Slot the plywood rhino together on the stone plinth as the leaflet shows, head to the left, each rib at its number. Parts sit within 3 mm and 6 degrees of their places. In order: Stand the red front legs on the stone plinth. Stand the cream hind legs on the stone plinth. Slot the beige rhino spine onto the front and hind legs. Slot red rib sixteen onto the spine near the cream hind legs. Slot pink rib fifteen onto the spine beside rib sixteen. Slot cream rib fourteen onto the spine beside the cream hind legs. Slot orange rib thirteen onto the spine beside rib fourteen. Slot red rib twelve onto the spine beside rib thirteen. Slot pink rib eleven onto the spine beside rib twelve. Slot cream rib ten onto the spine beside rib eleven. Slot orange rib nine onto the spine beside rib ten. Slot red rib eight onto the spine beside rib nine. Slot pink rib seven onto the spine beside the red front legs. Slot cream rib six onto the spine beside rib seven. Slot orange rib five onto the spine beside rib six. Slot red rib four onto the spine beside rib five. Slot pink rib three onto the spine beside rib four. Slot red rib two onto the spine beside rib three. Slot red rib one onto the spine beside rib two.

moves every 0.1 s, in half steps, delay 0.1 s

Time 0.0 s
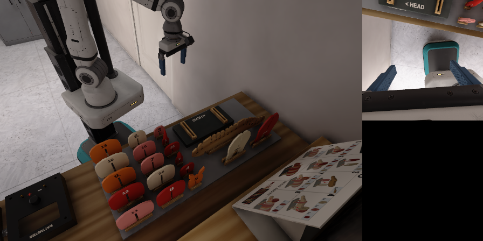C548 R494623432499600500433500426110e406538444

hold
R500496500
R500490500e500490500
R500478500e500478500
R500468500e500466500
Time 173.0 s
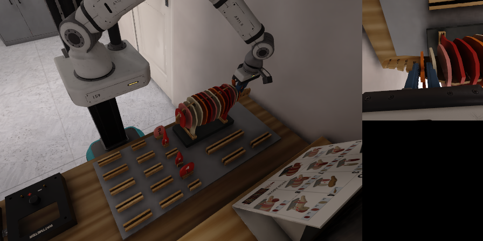C548 R564642418490598515415499447012e496528418

R500484498
R501468496
R505450493
R505428491500502500500
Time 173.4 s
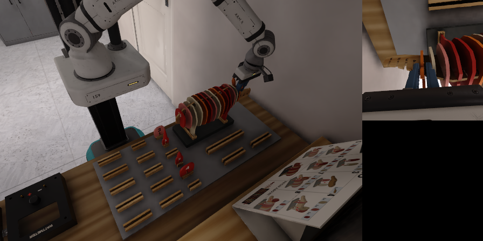C548 R564639417490598515415499447013e495527418

R505412491500504500500
R489422479504512499500
R466452456506526499500
R448486436508534499500
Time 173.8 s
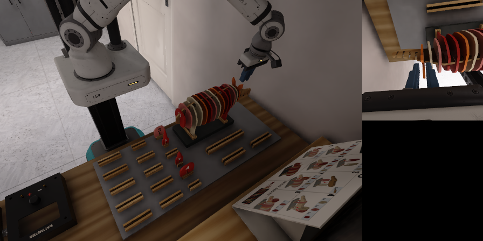C548 R565624416490598515414500448013e490519417

R443508431510536499500
R443520431510536499500
R443524431508536499500
R441526433508536497500
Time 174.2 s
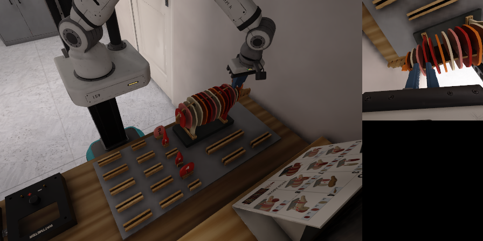C548 R553622401497597524403503474013e481513408

R443528433508536497500
R443530433508536499500
R445532432508536499500
R445534432508536499500
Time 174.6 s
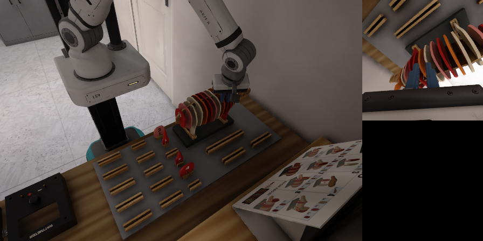C548 R541628387506595530400506501013e475510398

R445534432508536499500
R445534432510536499500
R445534434510536497500
R445534432508536497500
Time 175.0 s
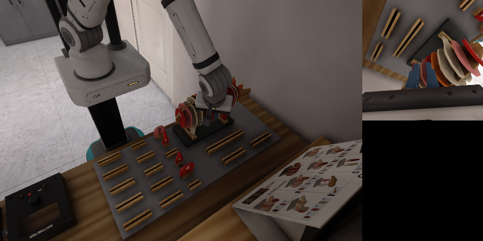C548 R531635374514593533403506525013e470511388

R443534433508536499500
R445534432508536499500
R445536432508536499500
R447536432508536499500
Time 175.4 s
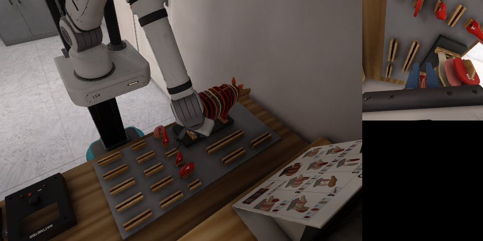C548 R518643358526590534415505553013e464514376

R447536432508536499500
R447536434508534497500
R450536438508532497500
R457534447506528499500
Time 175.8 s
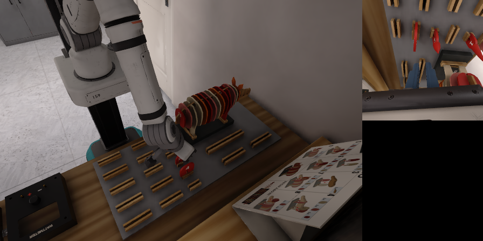C548 R507651344536588531432502573013e458519364

R469532460504524499500
R483526476502516500500
R495520491
R502514500500502500500
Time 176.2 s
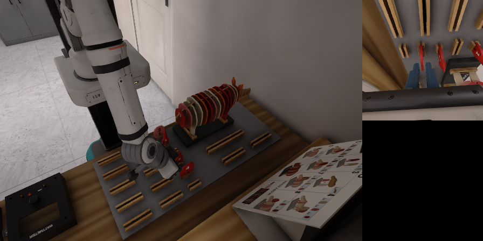C548 R500657335542586528446499584013e453525357

hold
hold
hold
hold
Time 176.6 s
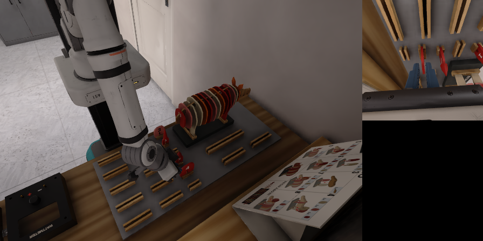C548 R500659335542586528447499585013e454526356

R504506503500500500512
R507514505
R511522507
R513528508
R515530510
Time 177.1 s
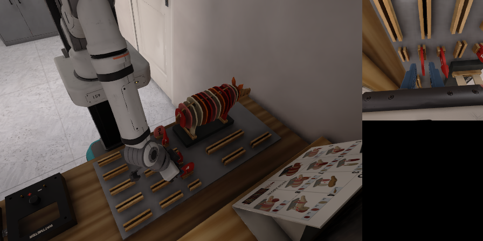C548 R502662335542586528447499585025e455528355

R513526508
R509520507
R504512503
R502504502
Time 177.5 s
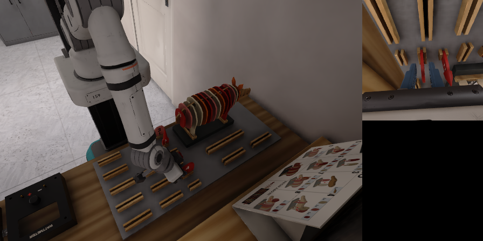C548 R504668337542586528447499584025e459532354

hold
hold
R500500500500500500476
hold
hold
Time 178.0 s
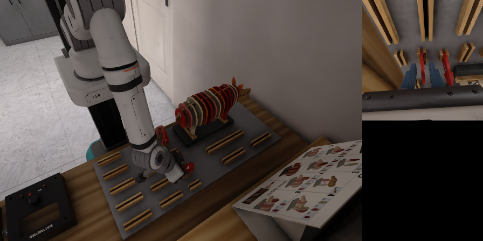C548 R505668337542586528447499585025e459533354

hold
hold
hold
R500498500
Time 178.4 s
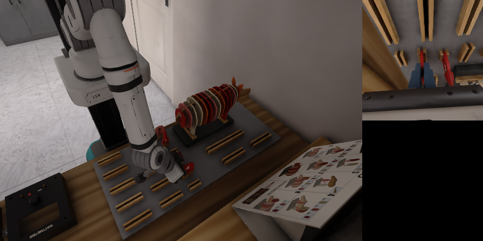C548 R505668337542586528447499585005e459533354

R500492500
R500484500
R498472502500498500500
R501456504500496500500
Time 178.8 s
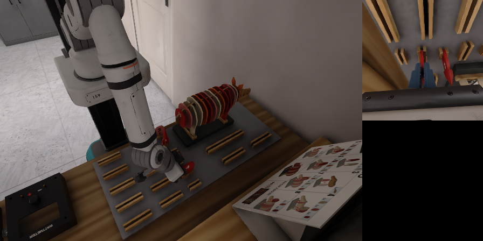C548 R505666337542586528447499584005e459532354

R503440508500486500500
R510428515500476500500
R522420529502470500500
R532416542502466500500
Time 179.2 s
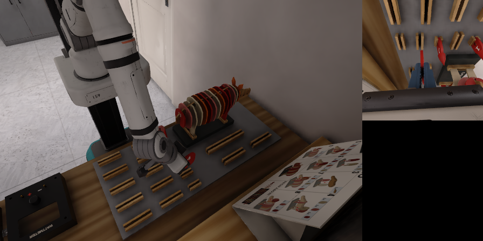C548 R506653340538586532436499577005e457524360

R541420555500464500500
R547428565500462500500
R553438570500462500500
R555444572502464500500
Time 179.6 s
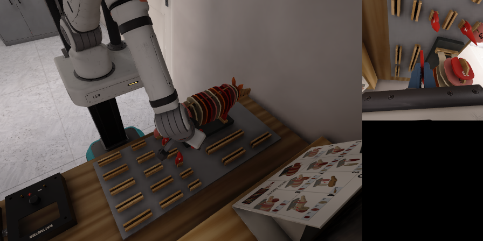C548 R515637352528587541418499558005e459515371

R558448573502464500500
R558452575500462500500
R560456577500462500500
R560460577502464500500
